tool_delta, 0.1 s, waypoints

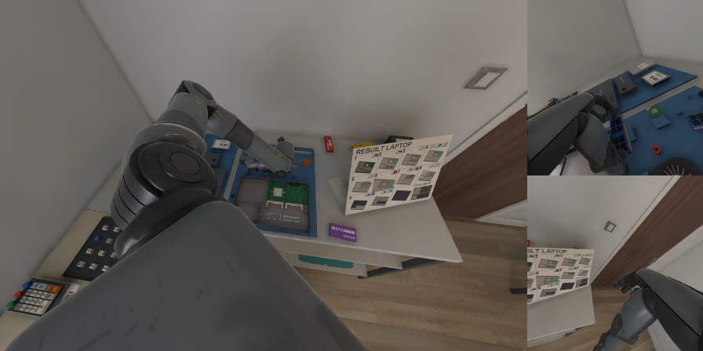R 555 235 109, 0 100 0, 74 0 68, 96, tips 17 -13 122, 29 106 123, 6 107 125, -18 107 121. L -56 660 514, -17 97 20, 98 18 -3, 36, tips 17 -11 114, 27 -82 115, 6 -45 63, -14 -43 56. Base. Head 48 55. Camera 730, 0 82 58, 100 0 0

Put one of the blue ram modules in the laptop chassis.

R500500500 L454521462501500499484t501491499i499511498m500500500r500500500 B500500500 E496499
